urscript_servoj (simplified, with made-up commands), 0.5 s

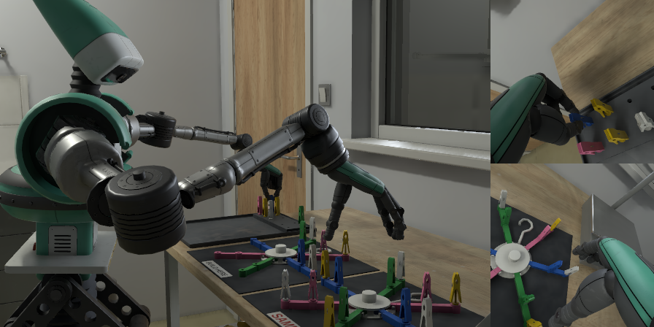R joints 61 65 -46 111 -120 79 -142, 524 -285 187, 0 0 -100, 100 0 0, 96, tips 15 -12 123, 21 106 124, 4 106 125, -13 107 122, -28 104 102. L joints 90 68 -102 40 112 -42 -17, 542 674 73, 0 0 -100, -96 -28 0, 1, tips 15 -34 124, 16 -56 126, 7 -44 67, -10 -40 59, -21 -40 54. Torso joints 303. Base. Camera 187 -1243 441, 14 98 -13, 99 -14 -2
right: servoj([1.0722, 1.1405, -0.7985, 1.9416, -2.0995, 1.3722, -2.4735])
right: rq_move(0)
right: set_thumb([0.015, -0.012, 0.123])
right: set_index([0.021, 0.106, 0.124])
right: set_middle([0.004, 0.106, 0.125])
right: set_ring([-0.013, 0.107, 0.122])
right: set_little([-0.028, 0.104, 0.102])
left: servoj([1.5642, 1.1803, -1.7808, 0.7034, 1.9536, -0.7411, -0.3005])
left: rq_move(254)
left: set_thumb([0.015, -0.034, 0.124])
left: set_index([0.016, -0.056, 0.126])
left: set_middle([0.007, -0.044, 0.067])
left: set_ring([-0.010, -0.040, 0.059])
left: set_little([-0.021, -0.040, 0.054])
set_torso([0.303])
set_base([0.000, 0.000, 0.0000])

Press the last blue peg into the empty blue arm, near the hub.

right: servoj([1.0717, 1.1415, -0.7982, 1.9420, -2.0989, 1.3714, -2.4737])
left: servoj([1.7114, 1.2268, -1.8021, 0.7793, 1.8432, -0.8381, -0.2259])
left: rq_move(255)
left: set_thumb([0.019, -0.065, 0.110])
left: set_index([0.022, -0.027, 0.110])
left: set_middle([0.007, -0.045, 0.063])
left: set_ring([-0.011, -0.041, 0.057])
left: set_little([-0.021, -0.041, 0.051])
